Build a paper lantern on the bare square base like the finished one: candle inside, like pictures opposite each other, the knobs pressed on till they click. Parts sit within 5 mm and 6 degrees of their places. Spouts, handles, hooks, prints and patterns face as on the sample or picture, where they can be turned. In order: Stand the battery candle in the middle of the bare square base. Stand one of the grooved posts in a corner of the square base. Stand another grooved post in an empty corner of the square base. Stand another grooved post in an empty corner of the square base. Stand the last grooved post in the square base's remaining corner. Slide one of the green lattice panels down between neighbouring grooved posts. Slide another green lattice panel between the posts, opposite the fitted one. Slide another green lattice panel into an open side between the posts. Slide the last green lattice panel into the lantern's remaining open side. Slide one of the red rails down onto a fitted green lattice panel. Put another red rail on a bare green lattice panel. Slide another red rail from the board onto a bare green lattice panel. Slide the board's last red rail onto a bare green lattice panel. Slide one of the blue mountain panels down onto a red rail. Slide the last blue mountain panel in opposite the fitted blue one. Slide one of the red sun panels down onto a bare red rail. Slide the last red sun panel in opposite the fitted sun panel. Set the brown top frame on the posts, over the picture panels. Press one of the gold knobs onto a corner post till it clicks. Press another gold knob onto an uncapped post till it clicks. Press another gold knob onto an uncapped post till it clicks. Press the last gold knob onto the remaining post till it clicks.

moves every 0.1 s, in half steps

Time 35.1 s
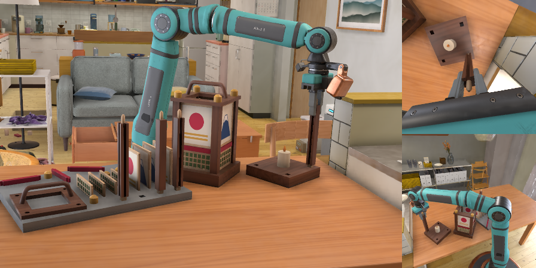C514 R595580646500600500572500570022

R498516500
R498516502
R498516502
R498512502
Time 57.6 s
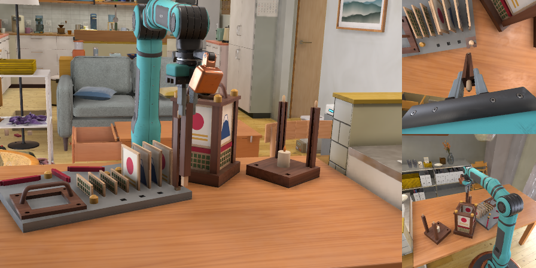C514 R496568574499600500580500561022

R631492551498494498500
R626490570498494498500
R622492582500494498500
R619492587500494498500
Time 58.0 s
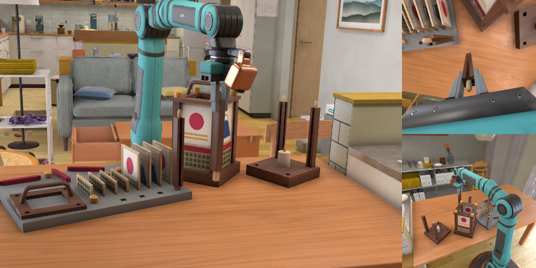C514 R517567585499600500577501563022

R617494587
R617494589500494498500
R617494589
R617492589500494498500
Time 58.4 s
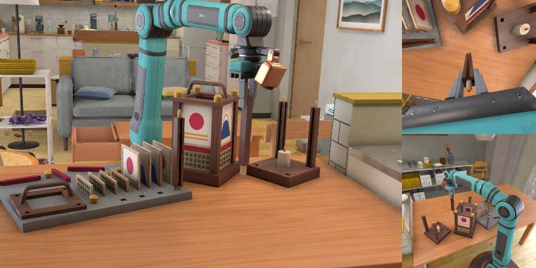C514 R537566599500600500575500566022

R615492589500494498500
R615492589
R615492589500494500500
R615494587
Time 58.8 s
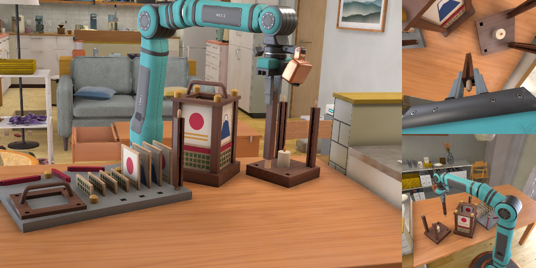C514 R557565613499600499573501568022

R606506581502496498500
R589518570502496498500
R561534549
R534540528
